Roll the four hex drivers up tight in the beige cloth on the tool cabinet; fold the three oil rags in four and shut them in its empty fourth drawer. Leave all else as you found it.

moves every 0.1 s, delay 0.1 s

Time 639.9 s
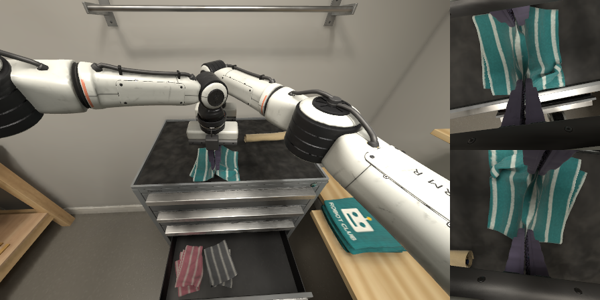C540 R493592367500600509400500502004e537531300 L492592338500599513600501498004e428515292 E497540

R502480496499502500500 L501480495501502500500e499487495
R502479495 L501480494e499485494
R502479495500501500500 L501480494500501500500
R503481494500502500500 L501481493500501500500
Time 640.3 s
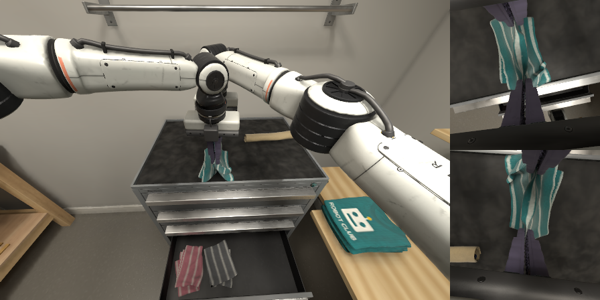C540 R493583364501600509400500504004e539526300 L492583335500599514600501497004e427509290 E497540

R503483494499502501500 L501482493500502500500
R504486494499503501500 L501485494500503500500
R505489494499504500500 L501488495500504500500
R506491493498508501500 L500491495500508501500
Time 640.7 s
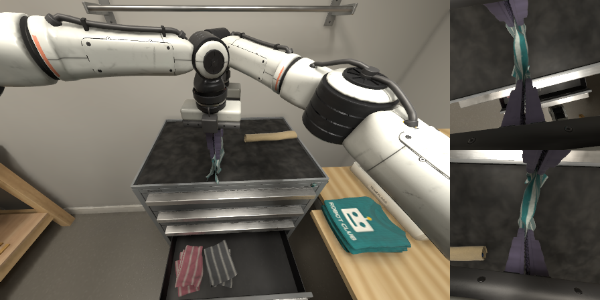C540 R495576362500600507400499508004e543522300 L493577333501599514600500492004e426506288 E497540

R507492492498512502500 L499493495500513502500
R510493492498514502500 L498493495500514502500
R513494491497515502500 L498493495499514502500
R515495490497515503500 L498494495499514502500
